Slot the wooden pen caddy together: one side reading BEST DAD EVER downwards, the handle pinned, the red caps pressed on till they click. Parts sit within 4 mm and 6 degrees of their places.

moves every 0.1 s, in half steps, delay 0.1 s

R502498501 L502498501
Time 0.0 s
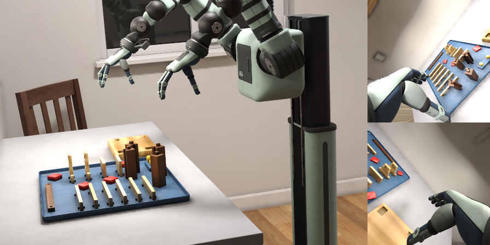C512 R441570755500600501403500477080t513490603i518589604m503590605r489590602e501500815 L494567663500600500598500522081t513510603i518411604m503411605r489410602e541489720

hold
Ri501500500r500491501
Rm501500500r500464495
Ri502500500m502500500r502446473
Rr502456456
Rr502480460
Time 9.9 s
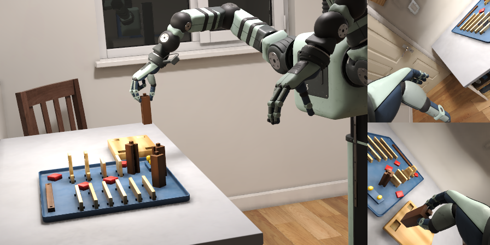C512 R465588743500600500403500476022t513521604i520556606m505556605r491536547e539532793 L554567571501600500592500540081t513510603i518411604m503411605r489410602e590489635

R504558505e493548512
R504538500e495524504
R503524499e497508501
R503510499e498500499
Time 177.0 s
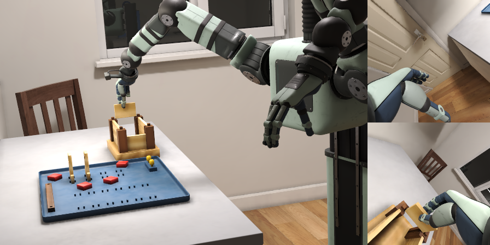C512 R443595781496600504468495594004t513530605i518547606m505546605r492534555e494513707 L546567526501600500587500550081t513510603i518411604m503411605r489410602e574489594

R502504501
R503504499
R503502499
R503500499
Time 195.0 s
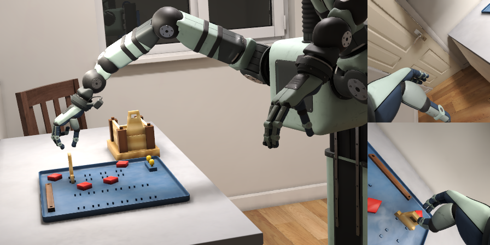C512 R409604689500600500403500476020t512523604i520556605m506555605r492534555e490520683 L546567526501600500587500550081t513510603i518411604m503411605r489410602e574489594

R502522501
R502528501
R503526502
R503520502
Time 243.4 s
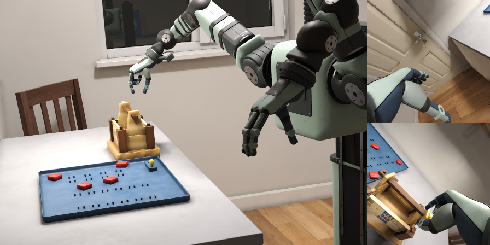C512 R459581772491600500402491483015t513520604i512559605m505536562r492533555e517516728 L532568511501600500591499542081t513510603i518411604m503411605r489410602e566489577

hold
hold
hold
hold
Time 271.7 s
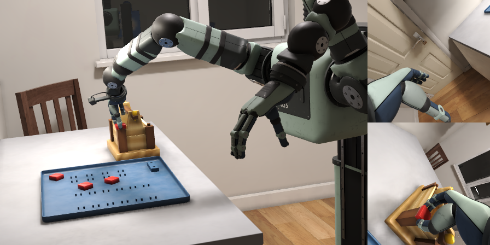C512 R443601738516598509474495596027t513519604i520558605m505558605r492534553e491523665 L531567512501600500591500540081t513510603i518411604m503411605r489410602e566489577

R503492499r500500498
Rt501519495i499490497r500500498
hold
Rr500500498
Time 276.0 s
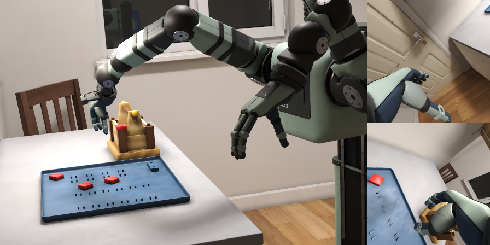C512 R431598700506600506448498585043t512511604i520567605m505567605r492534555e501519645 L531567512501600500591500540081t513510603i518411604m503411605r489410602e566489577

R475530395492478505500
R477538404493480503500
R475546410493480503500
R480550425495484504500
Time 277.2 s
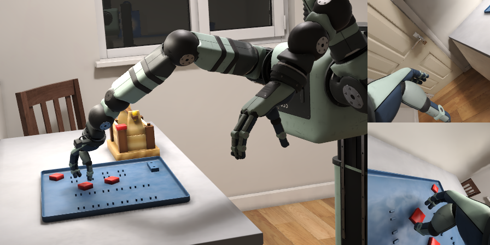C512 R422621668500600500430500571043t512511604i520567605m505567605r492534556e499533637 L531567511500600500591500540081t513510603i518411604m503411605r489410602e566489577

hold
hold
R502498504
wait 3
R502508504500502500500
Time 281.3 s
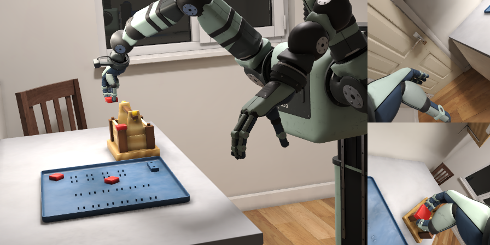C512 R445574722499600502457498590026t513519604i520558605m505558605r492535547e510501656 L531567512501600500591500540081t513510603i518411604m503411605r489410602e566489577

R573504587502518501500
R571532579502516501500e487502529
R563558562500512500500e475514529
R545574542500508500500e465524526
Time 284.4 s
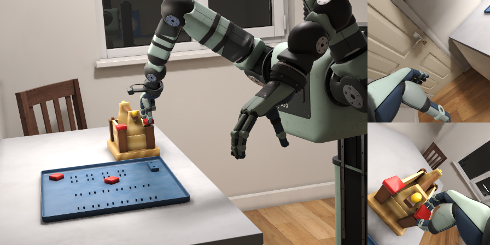C512 R467601745501600505471496596026t513519604i520558605m505558605r492536547e498511668 L531567512501600500591500540081t513510603i518411604m503411605r489410602e565489577

R503502499
hold
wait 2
Rt500511498i499495499m500495498
Rt499500500i500499500m500499500
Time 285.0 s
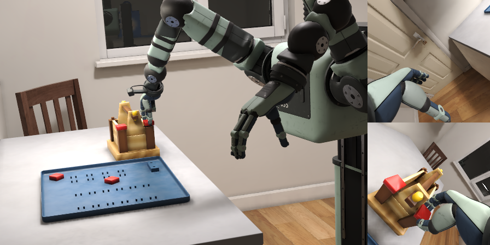C512 R467602745501600505471496596027t513519604i520558605m505558605r492536547e497511668 L531567512501600500591500540081t513510603i518411604m503411605r489410602e565489577

Rt500499500i500501500m500501500
hold
Rt501500500i500501500m500501500
Ri500501500m500501500
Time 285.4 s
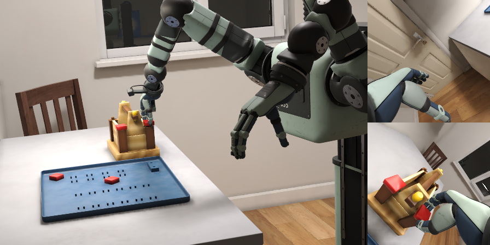C512 R467602745501600505471496596030t512516605i520560605m505560605r492536547e498511668 L531567512501600500591500540081t513510603i518411604m503411605r489410602e565489577

Rt500496500i500505500m500505500
Rt500494500i500507500m500507500r500499504
Rt500496500i500505500r500498506
Rr500498507
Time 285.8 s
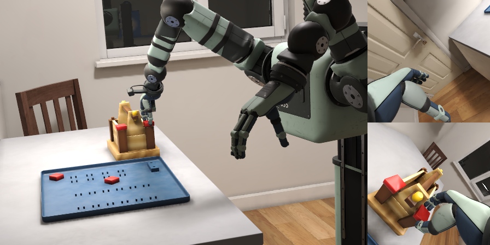C512 R467602745501600505471496596040t513512605i520565605m505565606r492535549e498511668 L531567512501600500591500540081t513510603i518411604m503411605r489410602e565489577

Ri500501500
Rr500500503
hold
hold
R502496501
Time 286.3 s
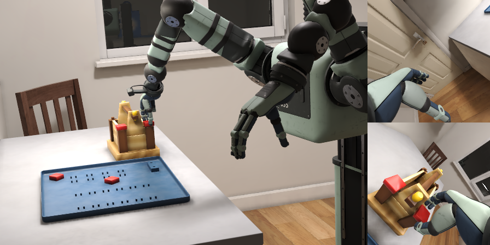C512 R467602745501600505471496596042t513512605i520566605m505567606r492534555e498511668 L531567512501600500591500540081t513510603i518411604m503411605r489410602e565489577

R502488501
R502482501
R500480504
R498486515
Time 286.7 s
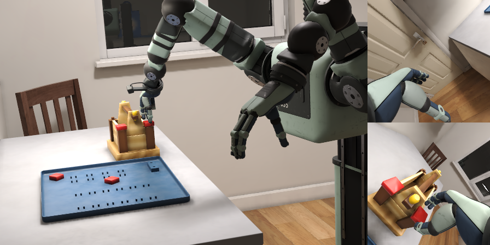C512 R466599745501600505471496596042t513512605i520566605m505567606r492534555e499509668 L531567512501600500591500540081t513510603i518411604m503411605r489410602e565489577

R494494529
R491500530
R494504522
R498508511
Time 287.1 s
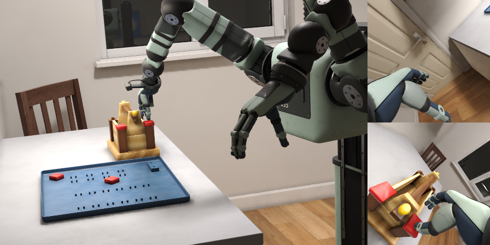C512 R465599751501600504471496596042t513512605i520566605m505567606r492534555e497510672 L531567512501600500591500540081t513510603i518411604m503411605r489410602e565489577

R501510503
R503512499
R504520498t500501500
R503528499
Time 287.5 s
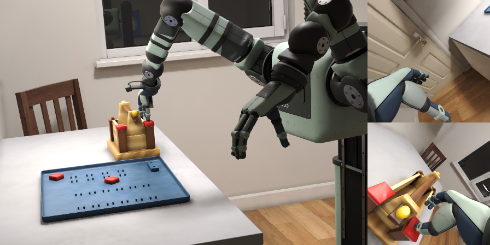C512 R464600751500600505471496596042t513512604i520566605m505567606r492534555e497511674 L531567511500600500591500540081t513510603i518411604m503411605r489410602e565489577

R503532499
R503536499
hold
hold
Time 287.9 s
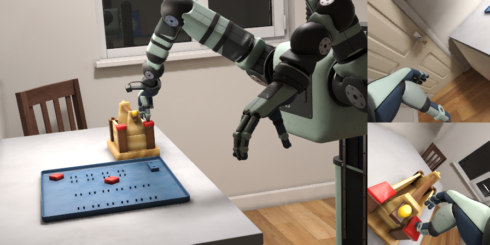C512 R464600751500600504471496596041t512513604i520566605m505567606r492534555e496511674 L531567511500600500591500540081t513510603i518411604m503411605r489410602e565489577

Rt501499501
hold
R503524502
R503506502t501499502
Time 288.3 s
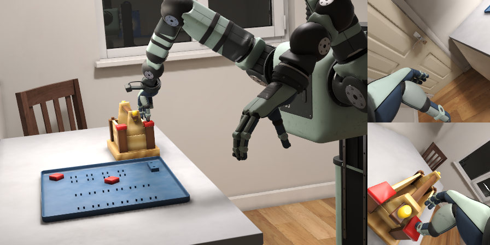C512 R464600751500600503471497596041t512513604i520566605m505567606r492534555e497511675 L531567511500600500591500540081t513510603i518411604m503411605r489410602e565489577

R502494501
R503486499t501499501
R509484489
R516492470t500500499e505500465
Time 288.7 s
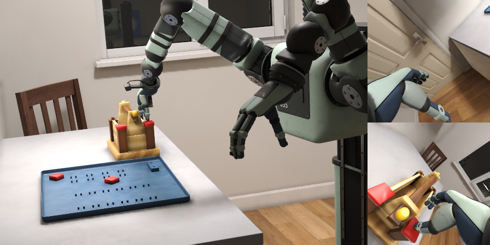C512 R465598751501600504471497596042t513512605i520566605m505567606r492534555e498509673 L530567512501600500591500540081t513510603i518411604m503411605r489410602e565489577

R516502463
R510512473
R506516487
R504518498
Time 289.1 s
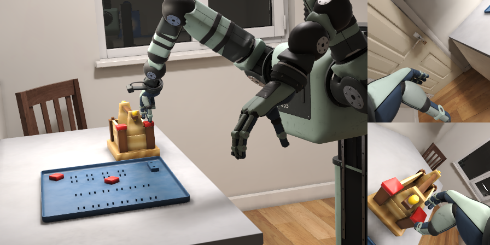C512 R467600744501600505471496596042t513512604i520566605m505567606r492534555e498510667 L531567511501600500591500540081t513510603i518411604m503411605r489410602e566489577

R503516499
R502510501
hold
R503500499
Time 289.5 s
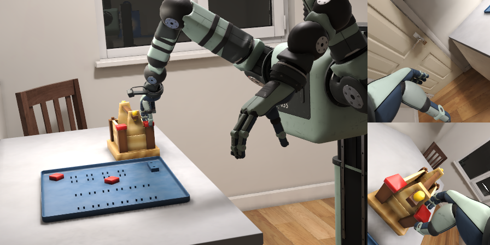C512 R467603745501600505471496596042t513512604i520566605m505567606r492534555e497512668 L531567512501600500591500540081t513510603i518411604m503411605r489410602e566489577

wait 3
Rt500504500i500497500m500496500
R503500499t500505500i500495500m500495500
Rt500505500i500495500m500495500
Rt500504500i500495500m500494500
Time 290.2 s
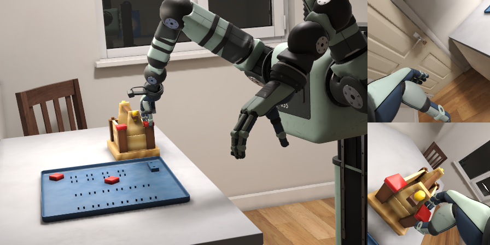C512 R467603744501600505471496596036t513515604i520563605m505563606r492534555e497512668 L531567512501600500591500540081t513510603i518411604m503411605r489410602e566489577

Rt500504500i500495500m500494500
Rt500504500i500495500m500494500
Rt500499500i500497500m500499500
Rt500507498m500496498
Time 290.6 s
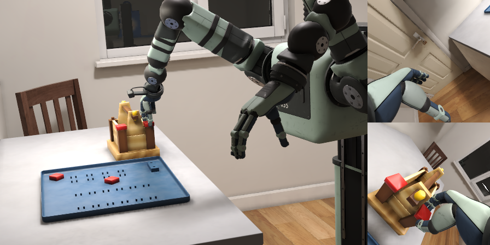C512 R467603744501600505471496596029t513517605i520559606m505558606r492534555e497512668 L531567512501600500591500540081t513510603i518411604m503411605r489410602e566489577

R502496501t501516496i499495498m500493497r500500498
R502492501t501522494i499492497m499491496
R503488499i499491498r500500497
R503486499m499490497
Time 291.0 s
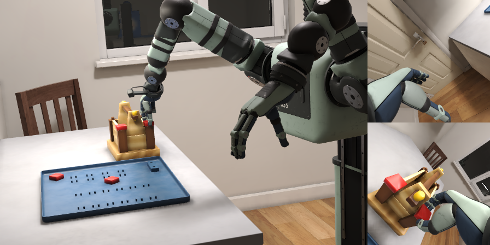C512 R467602745501600505471496596027t513518604i520558605m505558605r492534553e497511667 L531567512501600500591500540081t513510603i518411604m503411605r489410602e566489577

R503488499i499491498r500500498
R501492498r500500498
hold
R502498501t502520495m500490496r500500498
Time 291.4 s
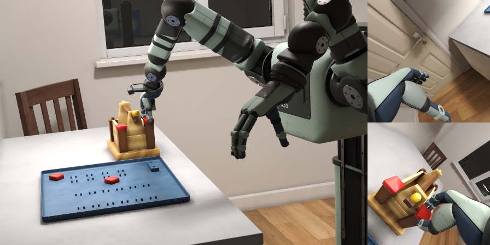C512 R467600744501600505471496596027t513518604i520558605m505558605r492534551e498510667 L531567512501600500591500540081t513510603i518411604m503411605r489410602e566489577

hold
Rr500501498
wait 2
R503502499
R503508499r500501499
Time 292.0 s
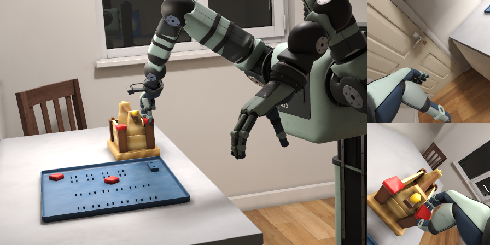C512 R467601745501600505471496596027t513518604i520558605m505558605r492535548e498510667 L531567512501600500591500540081t513510603i518411604m503411605r489410602e566489577

R503510499
R502510501
R502508501
R503506499
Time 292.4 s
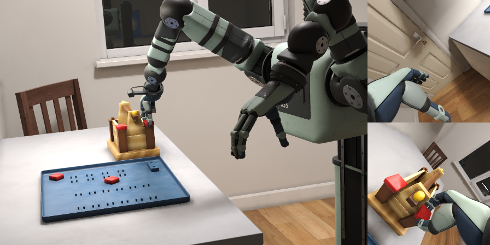C512 R467603745501600505471496596027t513518604i520558605m505558605r492536547e497512668 L531567512501600500591500540081t513510603i518411604m503411605r489410602e566489577

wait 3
Rt501515496i499493498m500493497
Rt500505499i500498499m500497499
Rt500499500i500501500m500501500
hold
Rt500499500i500501500m500501500
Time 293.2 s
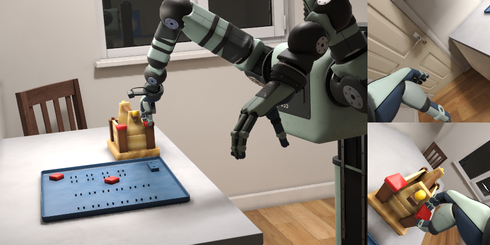C512 R467603745501600505471496596030t513517604i520559605m505559605r492536547e497512668 L531567512501600500591500540081t513510603i518411604m503411605r489410602e566489577

Ri500501500m500501500
Rt500497500i500503500m500503500
Rt500494500i500506500m500507500r500499502
Rt500495500i500506500r500499504
Rt500498500r500498505
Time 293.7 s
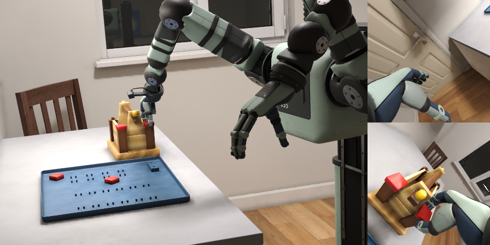C512 R467604744501600505471496596038t513513604i520564605m505564605r492535548e497512668 L531567512501600500591500540081t513510603i518411604m503411605r489410602e566489577

Rr500499505
Rr500499504
hold
Rr500500502
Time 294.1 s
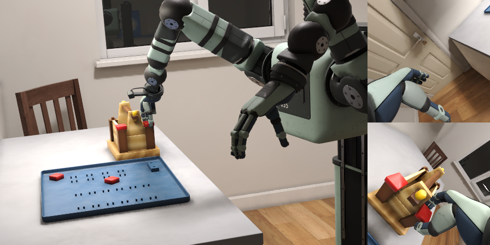C512 R467604745501600505471496596042t513512604i520566605m505567605r492533554e497512668 L531567512501600500591500540081t513510603i518411604m503411605r489410602e566489577

hold
hold
R503486499t500499500i500501500m500501500
R501470498
R498448496
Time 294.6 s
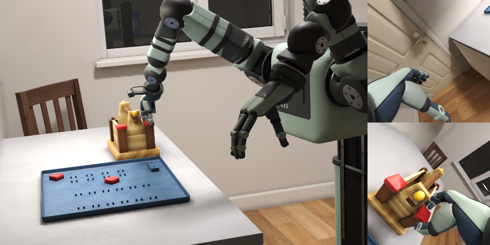C512 R466601744501600505471496596043t513511604i520567605m505567605r492534556e498510667 L531567512501600500591500540081t513510603i518411604m503411605r489410602e566489577

R491430492500498500500
R472420476500490500500
R451422458500484500500
R435448437497480501500
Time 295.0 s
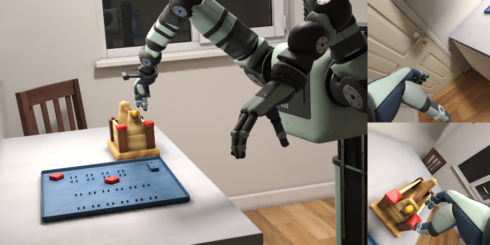C512 R460585739501600505465496594044t513511604i520567605m505568605r492534556e505503663 L531567512500600500591500540081t513510603i518411604m503411605r489410602e566489577

R428476418497478501500
R433502407498476499500e501516456
R445520403498476499500e498522454
R456532396497476501500e499522455
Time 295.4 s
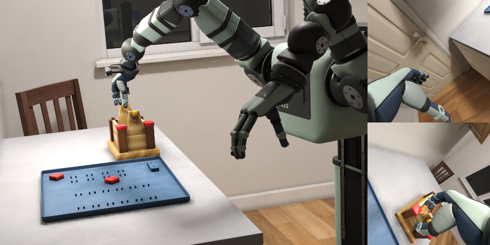C512 R445584720500600503449498586044t513511604i520567605m505568605r492534556e507505654 L530567512501600500591500540081t513510603i518411604m503411605r489410602e566489577

R468542396497476501500e501524456
R478550398497476501500e502528454
R487558398497478501500
R498566407497480501500e501522468
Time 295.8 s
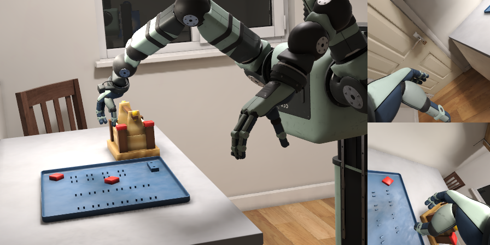C512 R438595697500600502434499575044t513511604i520567605m505568605r492534556e507511644 L531567512501600500591500540081t513510603i518411604m503411605r489410602e566489577

R505570416497480501500e497508493
R510572431498484499500e489506507
R513570445498488499500e485520498
R512564465497490501500
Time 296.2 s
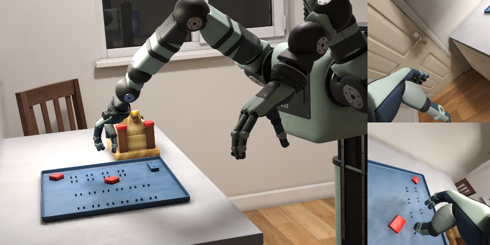C512 R440611680500600500425500567044t513511604i520567605m505568605r492534556e506514642 L531567512500600500591500540081t513510603i518411604m503411605r489410602e566489577

R508554479
R505538491500498500500
R503524499
R502512501
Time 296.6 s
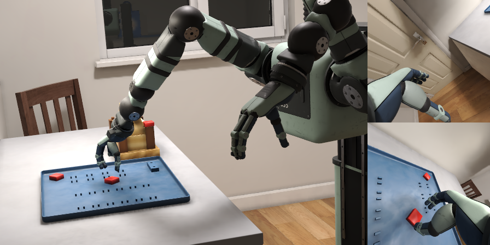C512 R440620677500600500424500564044t513511604i520567605m505568605r492534556e503519641 L531567511501600500591500540081t513510603i518411604m503411605r489410602e566489577

hold
hold
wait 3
R501498503
hold
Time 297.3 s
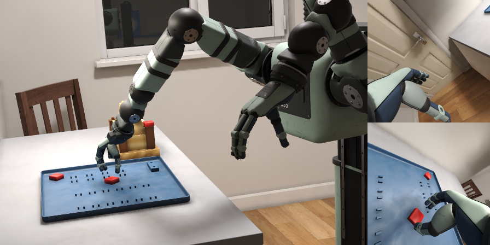C512 R440621678500600500424500564044t513511604i520567605m505568605r492534556e503520641 L531567511501600500591500540081t513510603i518411604m503411605r489410602e566489577

hold
hold
R502508501502502501500
R502518501
R502524501503502499500
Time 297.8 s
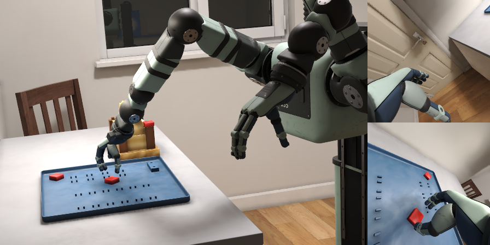C512 R440622678500600501424499565044t513511604i520567605m505568605r492534556e502521640 L531567512500600500591500540081t513510603i518411604m503411605r489410602e566489577

R502524501
R503520502
R502512501
hold
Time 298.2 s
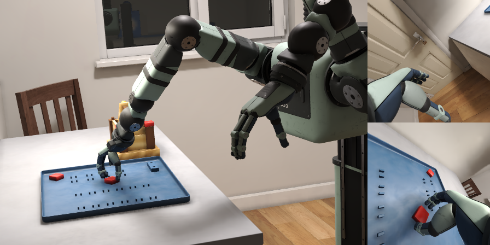C512 R440627678500600502425499566044t513511604i520567605m505568605r492534556e500525640 L531567511501600500591500540081t513510603i518411604m503411605r489410602e566489577

R502500501
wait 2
R502500501t500504500i500497500m500496500
Rt500505500i500495500m500495500
Rt500505500m500495500
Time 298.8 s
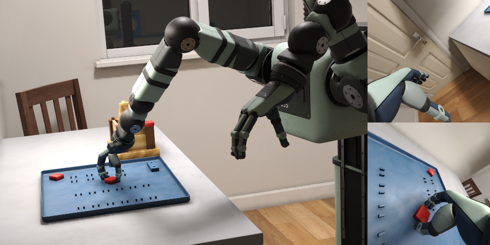C512 R440627678500600502425499566038t513514604i520565605m505565605r492534556e500525640 L531567511501600500591500540081t513510603i518411604m503411605r489410602e566489577

Rt500504500i500495500m500495500
Rt500504500i500495500m500495500
Rt500504500m500495500
Rt500501500i500496500m500495500
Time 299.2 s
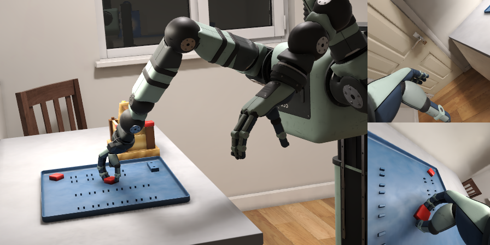C512 R440627678500600502425499566030t513517605i520559605m505559606r492534556e500525640 L531567511501600500591500540081t513510603i518411604m503411605r489410602e566489577

Rt500503500i499499500m500498500
R502498501t501511498i499496499m500496498r500500498
R502486501t501519495i499493498m499493497
R502472504t502521494i499491498m499491496r500500497
R502450513499502502500t501520494i499490497m499489496
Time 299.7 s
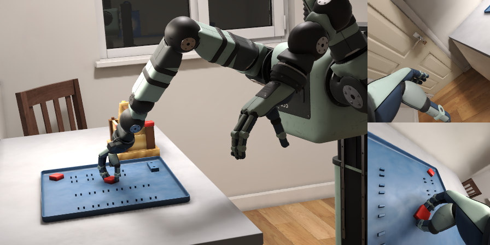C512 R440625678500600502425499566027t513519604i520559605m505558605r492534554e501523640 L531567511501600500591500540081t513510603i518411604m503411605r489410602e566489577

R501432524499504502500r500500498
R501420548500508500500t501519495r500500498
R500414566500510500500i499490498r500500498
R500414580500512500500
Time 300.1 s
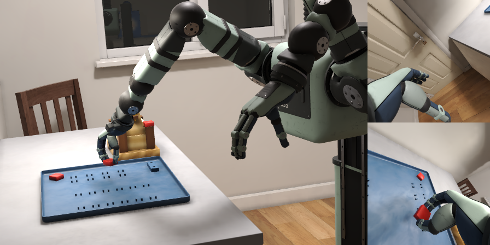C512 R440610686499600502428499569027t513519604i520558605m505558605r492534551e505511646 L531567511500600500591500540081t513510603i518411604m503411605r489410602e566489577

R501420590502512501500m500490497r500500498e510462541
R504428596502514501500e506470544
R506432597502516501500e503472549
R507436600500514500500r500501498e501476552
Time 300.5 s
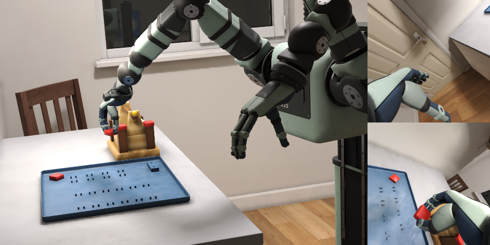C512 R441593706499600502435498576027t513519604i520558605m505558605r492534549e508503656 L531567512501600500591500540081t513510603i518411604m503411605r489410602e566489577

R509440604502514501500
R512446606502516501500
R514450607502516501500
R517456609502516501500r499501499
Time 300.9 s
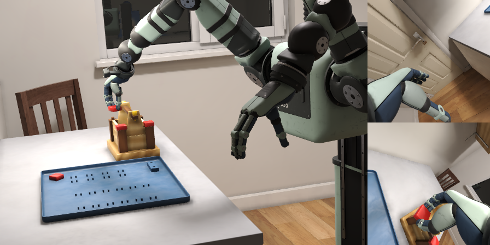C512 R443581729499600502445498583027t513519604i520558605m505558605r492535548e508499669 L531567512501600500591500540081t513510603i518411604m503411605r489410602e566489577

R520460609502518501500
R521468611502518501500
R523476612502518501500
R526490614502518501500
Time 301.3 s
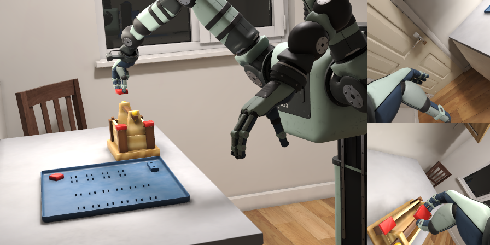C512 R447573754499600503456497590027t513519604i520558605m505558605r491536547e507499684 L531567512501600500591500540081t513510603i518411604m503411605r489410602e566489577

R526506610502518501500
R526530603501518503500
R524554587503516502500
R520572564503510502500
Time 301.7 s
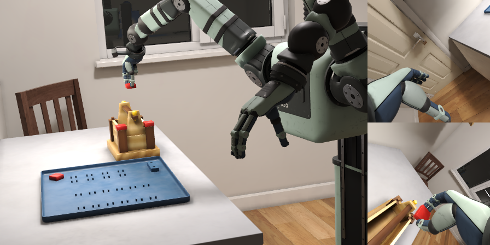C512 R453578777499600504469496595027t513519604i520558605m505558605r491536547e504507700 L531567512501600500591500540081t513510603i518411604m503411605r489410602e565489577

R513576536502506501500
R508568517
R504556505
R503538502
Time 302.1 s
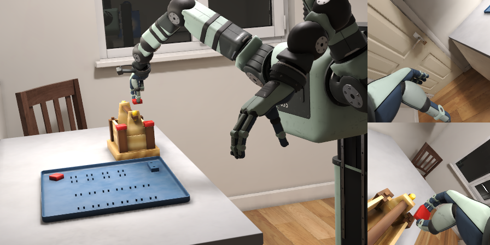C512 R455594785499600505473495596027t513519604i520558605m505558605r491536547e500515706 L530567512501600500591500540081t513510603i518411604m503411605r489410602e565489576

R503524499499500502500
R504512498
hold
hold
